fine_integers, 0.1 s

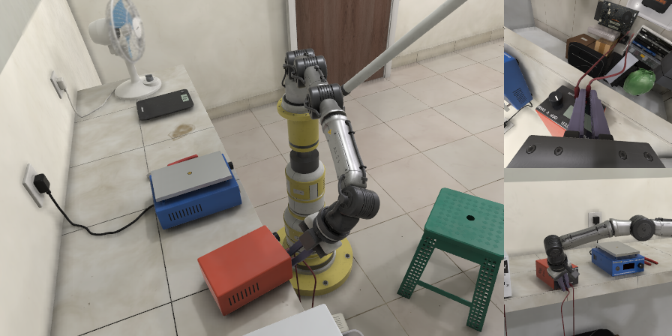R 594 190 17, 12 -56 -82, 50 75 -43, 8. Camera 1047 414 701, -66 -41 -63, -44 89 -12
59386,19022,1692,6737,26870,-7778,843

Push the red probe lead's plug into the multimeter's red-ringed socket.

59504,18915,1674,6713,26834,-7775,29
